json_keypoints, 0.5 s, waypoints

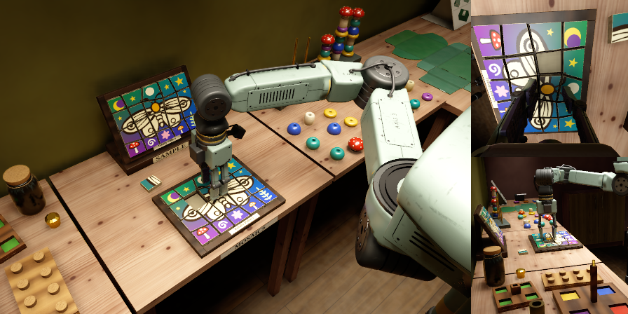R 632 31 738, 0 -1 -100, 99 -11 0, 45. Base. Camera 151 433 1418, 52 -51 -69, -68 -73 3
{"arm": {"points": [632.1, 32.0, 857.6, 600.2, 35.1, 737.5, 664.4, 27.8, 737.6]}, "base": [0.0, 0.0, 0.000]}

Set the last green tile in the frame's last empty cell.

{"arm": {"points": [743.7, 110.1, 857.8, 710.0, 107.4, 737.8, 778.1, 111.4, 737.9]}, "base": [0.0, 0.1, 0.000]}
